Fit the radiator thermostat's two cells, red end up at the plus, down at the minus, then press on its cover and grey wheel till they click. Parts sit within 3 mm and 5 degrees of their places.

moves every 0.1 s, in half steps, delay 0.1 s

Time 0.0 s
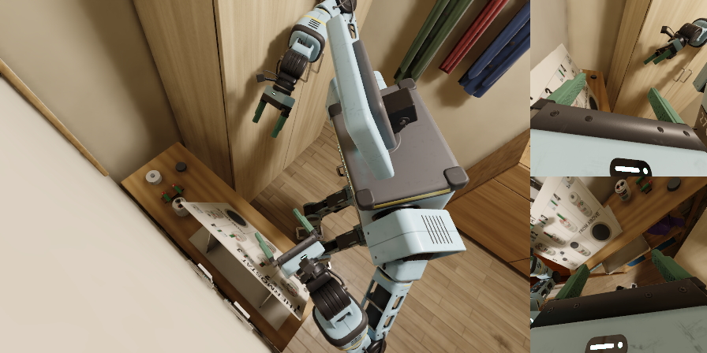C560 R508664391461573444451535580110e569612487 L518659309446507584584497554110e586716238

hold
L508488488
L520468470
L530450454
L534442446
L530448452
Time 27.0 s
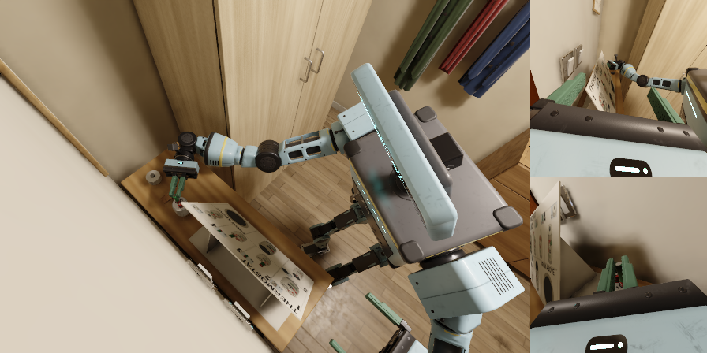C560 R436698342494501400400501506012e516697386 L553644254431508572572497569110e625708202

R500504500
hold
hold
hold
R500510500
R500518500
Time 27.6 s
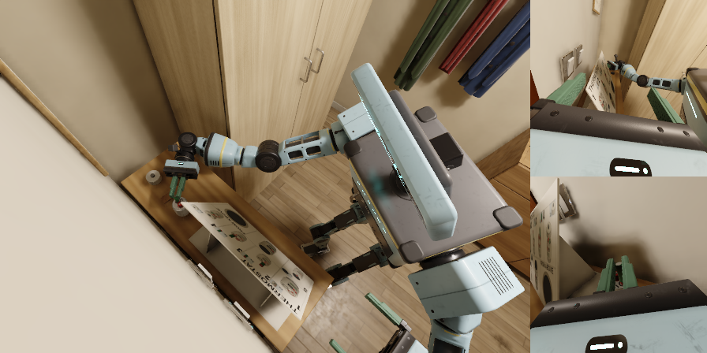C560 R436699342494501400400501506012e516697386 L553643254431508572572497569110e625708202

R500522500
R500520500
R500520500
R500520500
R500514500
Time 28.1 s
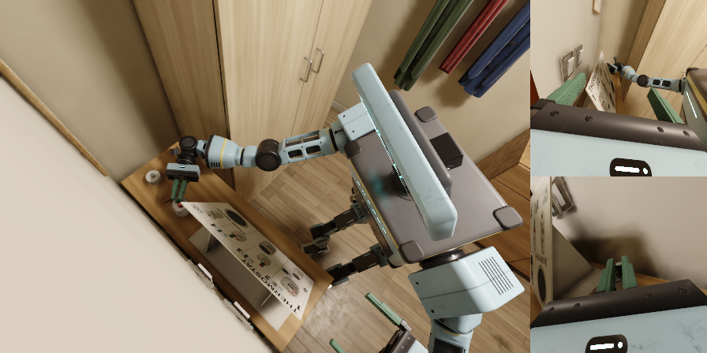C560 R436704342494501400400501506012e516697387 L553643254431508572572497569110e625708202

R498506500500498500510
hold
R500500500
hold
hold
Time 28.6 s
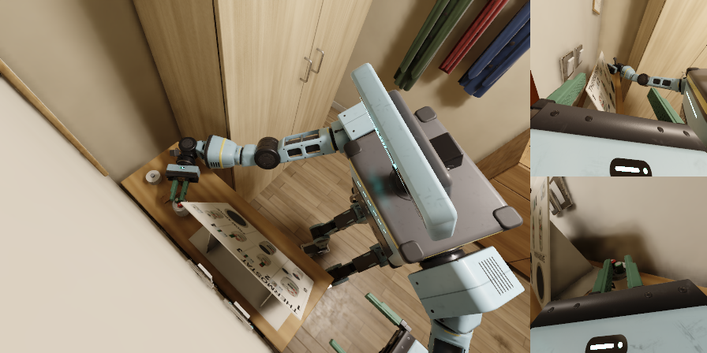C560 R436706342495501400400501505022e515695388 L553644254431508572572497569110e625708202

hold
R501472506
R500446510500502500500
R498442510504504499500
R492456509507506493500
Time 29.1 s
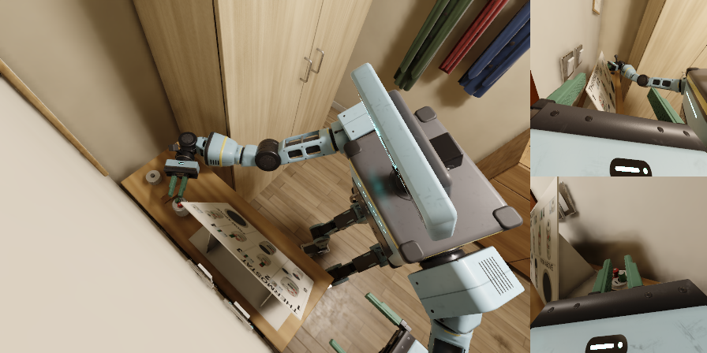C560 R436699343494502400400501506022e516696387 L553643254431508572572497569110e625708202

R480480507515512484500e501502504
R470506509525522476500e503506507
R461534513532532471500
R454552520536538470500
R452564530536546470500
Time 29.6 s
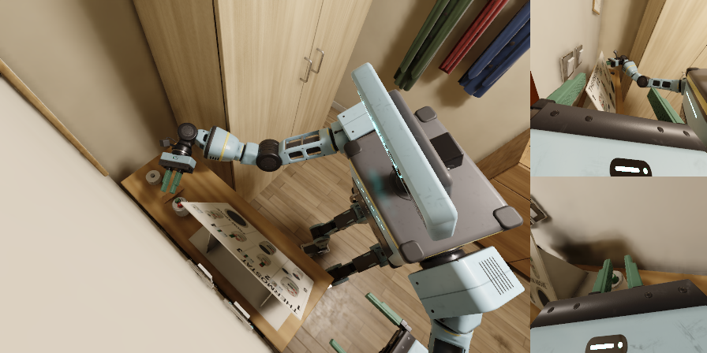C560 R428700346477527406405517528022e516698387 L553643254431508572572497569110e625708202

R450560541535552474500
R452554552534554480500
R452540562531556485500
R456530571530560491500
R460518574527560497540
